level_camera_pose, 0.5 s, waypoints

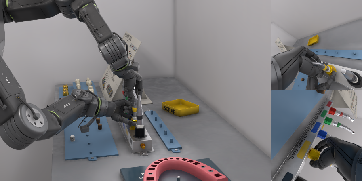R -13 458 1379, 87 41 -27, 30 0 95, 28, tips 12 19 104, 20 60 106, 6 59 106, -9 34 55, -18 32 50. L -16 381 1379, 0 100 0, -52 0 -85, 7, tips 12 -29 104, 19 -51 106, 3 -46 106, -11 -43 102, -23 -44 92. Base. Camera 514, -1 25 97, 100 3 0
R497614595587541473530500595028t500500500i500500500m500500500r500500500l500500500 L496595595500600500448500415007t500500500i500500500m500500500r500500500l500500500 B500500500

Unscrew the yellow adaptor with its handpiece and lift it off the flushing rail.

R497615595591541490510500599009t501515497i499490497m499490496r500500497l501501498 L496595595499600500405500469017t500507500i500493500m500492500r500493500l500491500
